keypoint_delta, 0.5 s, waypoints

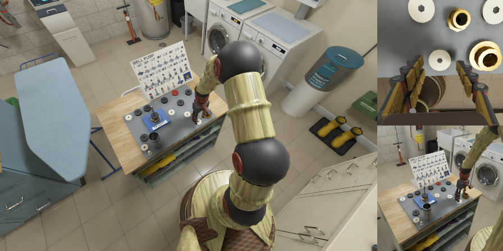R 71 868 548, -1 100 1, 81 0 58, 57. Camera 1733, 0 87 49, 100 0 0

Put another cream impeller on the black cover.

R498531502502500500502499500
